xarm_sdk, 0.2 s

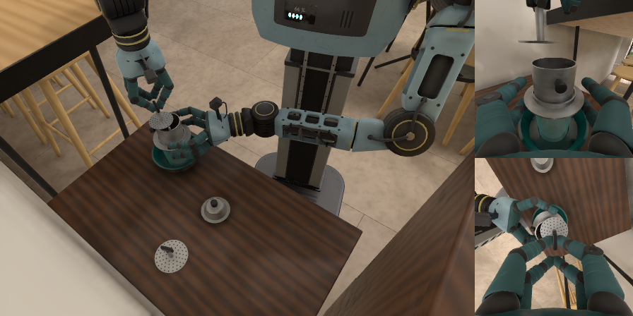R 362 -285 213, 1 0 -100, 75 -66 1, 0, tips 18 -6 130, 19 9 131, -19 4 130, -19 -5 130. L 352 -266 95, 48 -87 -6, -88 -48 0, 81, tips 19 49 131, 19 -48 131, -19 -48 131, -19 48 131. Base. Camera 748 77 654, -54 -25 -80, -36 93 -5
right.set_servo_cartesian([362.0, -284.9, 212.7, 179.3, -0.5, 48.8])
right.set_gripper_position(0)
right.move_thumb(18.2, -6.0, 130.5)
right.move_index(18.6, 9.0, 130.8)
right.move_middle(-18.6, 4.3, 130.0)
right.move_ring(-18.6, -4.9, 129.9)
left.set_servo_cartesian([352.2, -265.6, 95.2, 177.3, -86.5, -58.5])
left.set_gripper_position(613)
left.move_thumb(18.6, 48.5, 131.3)
left.move_index(18.6, -48.3, 130.9)
left.move_middle(-18.6, -48.3, 130.9)
left.move_ring(-18.6, 48.3, 130.9)
base.move(0.0, 0.0, 0.0)

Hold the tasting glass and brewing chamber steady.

right.set_servo_cartesian([344.2, -286.7, 201.2, 179.9, 0.1, 49.5])
right.move_thumb(18.3, 20.8, 112.4)
right.move_index(18.6, -30.3, 100.0)
right.move_middle(-18.6, -30.6, 101.0)
right.move_ring(-18.6, 30.2, 100.6)
left.set_servo_cartesian([354.4, -268.0, 94.5, 177.5, -86.2, -58.6])
left.set_gripper_position(454)
left.move_thumb(18.6, 37.2, 131.3)
left.move_index(18.6, -35.8, 130.9)
left.move_middle(-18.6, -35.8, 130.9)
left.move_ring(-18.6, 35.9, 130.9)
base.move(0.0, 0.1, 0.0)
